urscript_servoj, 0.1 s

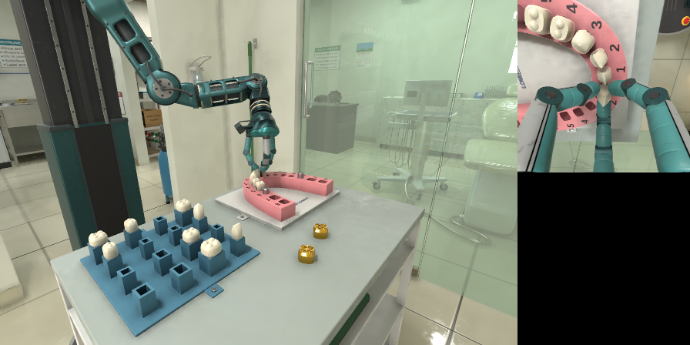R joints -51 20 76 -44 -95 -99, 403 262 75, 2 -8 -100, -81 59 -6, 12, tips 0 -14 151, 13 8 152, -12 7 152. Torso joints 825. Base. Camera 875 -359 321, -58 75 -32, 79 61 -2
servoj([-0.8867, 0.3503, 1.3334, -0.7636, -1.6541, -1.7236])
rq_move(234)
set_thumb([0.000, -0.014, 0.151])
set_index([0.013, 0.008, 0.152])
set_middle([-0.012, 0.007, 0.152])
set_torso([0.825])
set_base([0.000, 0.000, 0.0000])

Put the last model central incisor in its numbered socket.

servoj([-0.8873, 0.3523, 1.3068, -0.7626, -1.6370, -1.7064])
rq_move(255)
set_thumb([0.000, -0.003, 0.146])
set_index([-0.002, -0.001, 0.143])
set_middle([0.003, -0.001, 0.143])
set_base([0.000, 0.000, 0.0001])
